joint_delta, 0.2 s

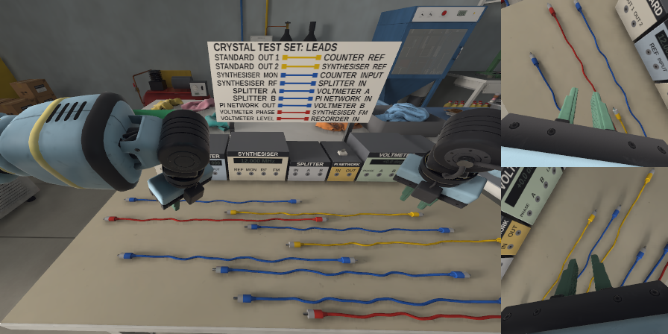R joints 140 65 -101 116 -106 95 -83, 515 -390 132, 29 -31 -91, -75 -67 -1, 24. L joints 137 30 -97 110 82 -102 127, 514 162 130, 27 32 -91, 76 -65 0, 24. Torso joints 329. Base. Head 0 37. Camera 226 0 444, 80 0 -60, 0 -100 0

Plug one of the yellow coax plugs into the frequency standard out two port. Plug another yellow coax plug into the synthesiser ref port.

R482482486438484504547500 L503427464411524513576500 T499 E501500
